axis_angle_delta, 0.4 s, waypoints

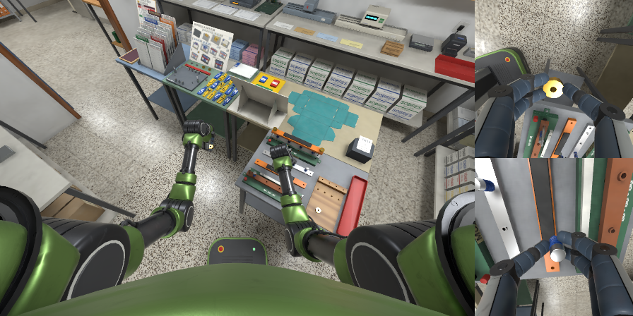R 554 -219 101, -1 0 -100, -86 51 1, 8, tips 0 -13 145, 12 13 147, -12 12 147. L 627 154 183, 0 0 -100, 93 -36 0, 18, tips 0 20 145, 12 -15 147, -12 -17 146. Base. Camera 102 0 961, 50 0 -87, 1 -100 0

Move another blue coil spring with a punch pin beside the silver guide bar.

right position: 7.6 -5.0 -2.4; rotation: -0.40 -0.92 -0.03 0.4; gripper: 0.0; thumb: 0.0 0.7 -0.3; index: 0.0 -0.7 -0.3; middle: 0.0 -0.7 -0.3
left position: 0.0 0.0 0.0; gripper: 0.3; thumb: 0.0 -1.0 -0.3; index: 0.0 0.8 -0.2; middle: 0.0 0.9 -0.3
base: 0.0 0.0 0.0
